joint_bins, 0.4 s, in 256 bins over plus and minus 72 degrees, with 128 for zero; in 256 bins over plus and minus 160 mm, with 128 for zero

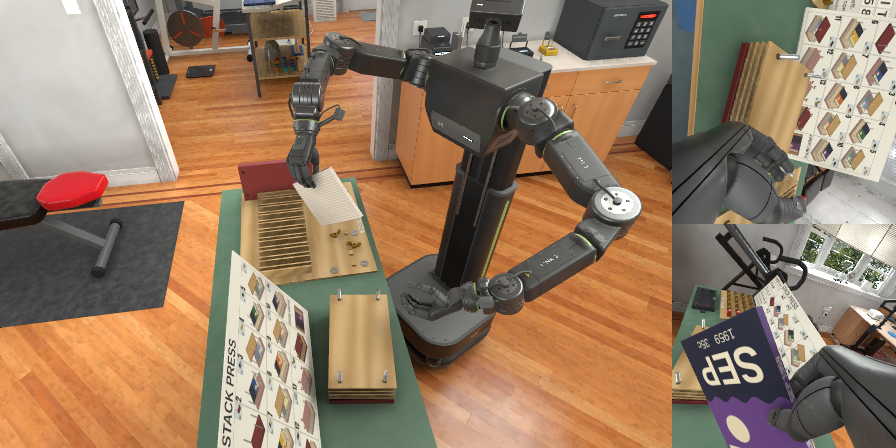R joints 110 20 -105 70 111 -48 27, 634 12 325, -13 28 -95, 90 44 1, 3, tips 12 32 104, 13 48 105, 3 46 104, -10 43 101, -23 44 92. L joints 58 71 -77 83 -12 30 -124, 601 330 198, 48 -84 26, -51 -2 86, 24, tips 12 -21 105, 18 -58 105, 3 -58 105, -10 -58 102, -23 -59 91. Torso joints 791. Base. Camera 1044 705 922, -41 -61 -68, -82 57 -2

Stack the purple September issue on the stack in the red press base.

129 132 128 139 134 135 172 0 128 128 128 128 128 128 128 128 128 128 128 128 128 128 128 126 129 144 142 122 130 95 82 128 128 128 128 127 128 128 128 128 128 128 128 128 128 128 128 128 128 128
